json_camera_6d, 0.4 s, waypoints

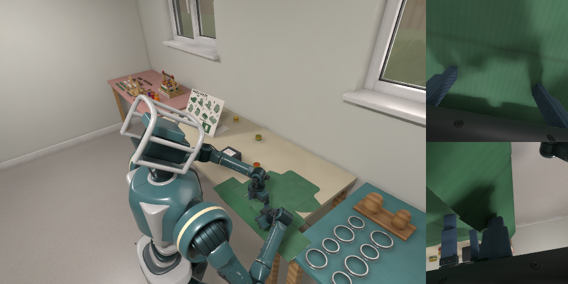R 219 373 1177, -33 32 89, -83 36 -43, 0. L 242 334 1305, 9 83 55, 54 42 -72, 110. Base. Camera 1829, -8 -83 -55
{"right": {"position": [0.219, 0.373, 1.177], "rotation": [0.457, 0.878, -0.142, -0.826, 0.360, -0.434], "gripper": 0.000}, "left": {"position": [0.242, 0.334, 1.305], "rotation": [0.834, -0.368, 0.411, 0.544, 0.425, -0.724], "gripper": 0.110}, "base": [0.000, 0.000, 0.000]}

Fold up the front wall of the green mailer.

{"right": {"position": [0.183, 0.392, 1.134], "rotation": [0.540, 0.831, -0.136, -0.814, 0.474, -0.336], "gripper": 0.000}, "left": {"position": [0.240, 0.342, 1.308], "rotation": [0.840, -0.356, 0.410, 0.537, 0.429, -0.727], "gripper": 0.110}, "base": [0.000, 0.000, 0.000]}
